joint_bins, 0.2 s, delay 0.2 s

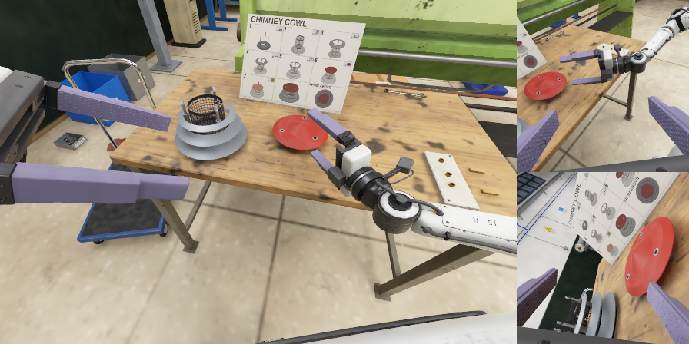R joints 34 66 -68 126 -39 -45 -2, 549 -212 122, 97 24 -10, -4 -24 -97, 128. L joints 45 39 -6 135 -80 90 4, 348 79 298, 21 -83 -52, -95 -29 8, 128. Torso joints 370. Base. Camera 147 -10 475, 64 -8 -76, -13 -99 0

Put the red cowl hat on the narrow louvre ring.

127 119 132 127 141 111 132 255 128 128 128 128 128 128 128 255 128 128 128 128
